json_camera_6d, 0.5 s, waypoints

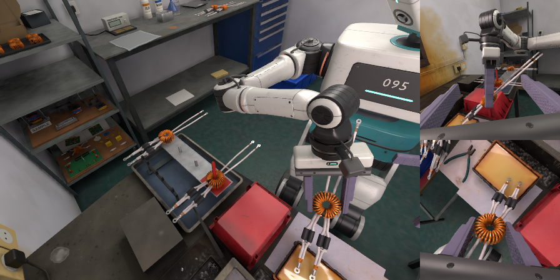R 275 155 472, 26 82 51, -93 7 35, 60. L 383 89 378, -94 -12 33, 31 -71 63, 128. Camera 616, -9 -69 -71
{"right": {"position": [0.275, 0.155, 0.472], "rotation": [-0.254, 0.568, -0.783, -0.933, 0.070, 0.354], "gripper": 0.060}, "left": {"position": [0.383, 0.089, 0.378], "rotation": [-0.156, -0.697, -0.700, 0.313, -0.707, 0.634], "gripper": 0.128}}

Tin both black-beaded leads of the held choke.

{"right": {"position": [0.262, 0.142, 0.446], "rotation": [-0.254, 0.573, -0.779, -0.931, 0.072, 0.357], "gripper": 0.050}, "left": {"position": [0.383, 0.089, 0.378], "rotation": [-0.156, -0.697, -0.700, 0.313, -0.707, 0.634], "gripper": 0.128}}
